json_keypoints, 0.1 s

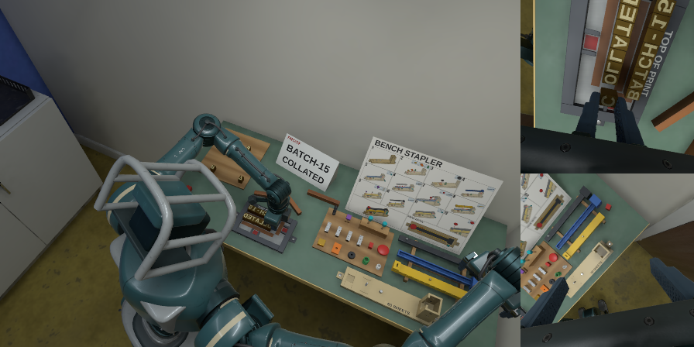R 531 -517 384, 29 -5 -96, -20 -98 -1, 110. L 405 30 61, 0 0 -100, 92 40 0, 21. Base. Camera -37 -395 1203, 38 45 -81, 76 -65 1
{"right": {"points": [496.2, -510.6, 498.7, 543.5, -453.3, 384.2, 517.5, -580.6, 383.6]}, "left": {"points": [405.1, 30.2, 180.8, 423.9, 38.2, 60.8, 386.4, 21.7, 60.8]}, "base": [0.0, 0.0, 0.000]}

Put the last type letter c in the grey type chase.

{"right": {"points": [496.3, -510.9, 498.4, 543.6, -453.6, 383.9, 517.6, -581.0, 383.3]}, "left": {"points": [404.2, 30.8, 174.4, 413.4, 34.7, 54.4, 395.1, 26.6, 54.4]}, "base": [-0.1, 0.2, 0.000]}
